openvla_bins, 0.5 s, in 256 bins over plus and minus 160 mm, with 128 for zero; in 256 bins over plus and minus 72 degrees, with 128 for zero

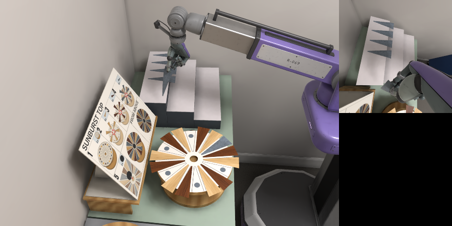R 1 -183 1326, -37 89 26, 50 -4 86, 0, tips 15 42 122, 23 53 121, 6 52 123, -8 29 64, -17 31 56. Base. Camera 1109, -4 -72 -69

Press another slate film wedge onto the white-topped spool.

161 211 61 137 98 91 0 128 128 128 128 128 128 128 128 128 128 128 128 128 128 128 128 128 128
